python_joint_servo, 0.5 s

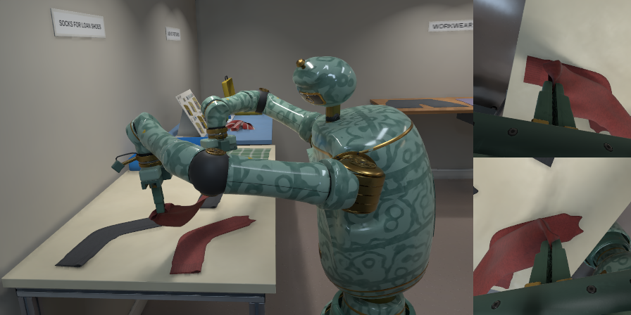R joints 130 44 -100 113 -99 105 -94, 465 -167 163, -7 8 -99, -79 -61 1, 3. L joints 117 20 -89 71 148 -127 104, 592 116 162, -10 0 -99, 12 -99 -1, 3. Torso joints 190. Base. Camera 288 1064 566, 10 -96 -27, -100 -9 -4
right.servo_j([2.269, 0.770, -1.753, 1.966, -1.728, 1.836, -1.648])
right.gripper.move(0.003)
left.servo_j([2.039, 0.351, -1.555, 1.240, 2.585, -2.210, 1.820])
left.gripper.move(0.003)
torso.move(0.190)
base.move(0.000, 0.000, 0.000)

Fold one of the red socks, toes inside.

right.servo_j([2.223, 0.750, -1.796, 2.007, -1.819, 1.781, -1.585])
left.servo_j([1.966, 0.383, -1.538, 1.355, 2.406, -2.095, 1.827])
left.gripper.move(0.001)
